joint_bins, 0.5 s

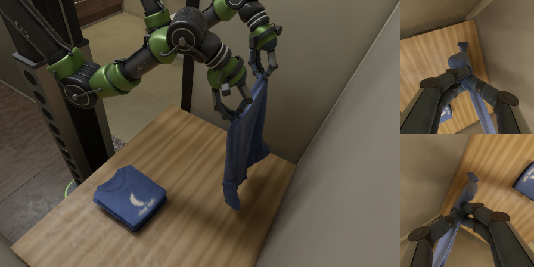R joints -19 25 108 4 -78 166, 652 -32 462, 30 0 -95, -82 -52 -25, 0, tips 0 -13 143, 12 -2 145, -12 -4 143. L joints 0 22 114 14 -80 160, 652 194 462, 30 0 -95, 88 -38 27, 0, tips 0 7 145, 12 -5 147, -12 -4 146. Torso joints 832. Base. Camera 800 -507 903, -30 61 -73, 85 52 9

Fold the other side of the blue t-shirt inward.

129 145 124 129 114 128 0 128 128 128 128 128 128 128 128 128 128 146 124 127 114 132 0 128 128 128 128 128 128 128 128 128 128 128 128 128
